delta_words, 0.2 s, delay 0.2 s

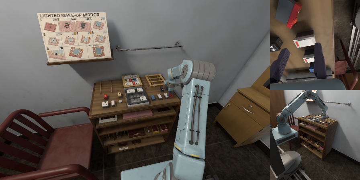R 272 578 643, 0 100 0, 20 0 -98, 53. Base. Head -11 40. Camera 1437, 0 64 77, 100 0 0

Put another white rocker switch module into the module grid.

R left 1 down 24 near 1 tipaway 0 E499500
